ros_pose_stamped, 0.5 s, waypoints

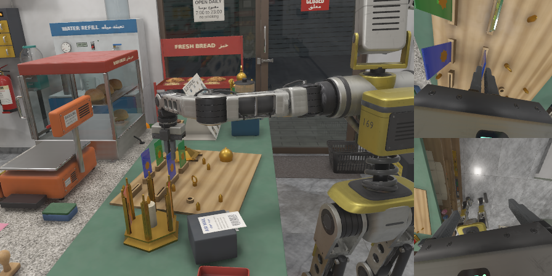R 388 -217 416, 0 0 -100, 0 -100 0, 110. L 274 625 115, 0 0 -100, -46 -89 0, 8. Base. Camera -899 686 603, 93 -16 -34, -18 -98 -5
right_pose: {position: {x: 0.3883, y: -0.2169, z: 0.4159}, orientation: {x: -1.000, y: 0.000, z: 0.000, w: 0.001}}
right_gripper: {position: 0.1100}
left_pose: {position: {x: 0.2737, y: 0.6254, z: 0.1153}, orientation: {x: -0.971, y: 0.238, z: 0.000, w: 0.001}}
left_gripper: {position: 0.0080}
base: {forward: 0.0000, left: 0.0000, turn_left: 0.000}

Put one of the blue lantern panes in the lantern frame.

left_pose: {position: {x: 0.2731, y: 0.6261, z: 0.1313}, orientation: {x: -0.971, y: 0.238, z: 0.000, w: 0.001}}
left_gripper: {position: 0.0000}
base: {forward: 0.0001, left: 0.0001, turn_left: 0.001}
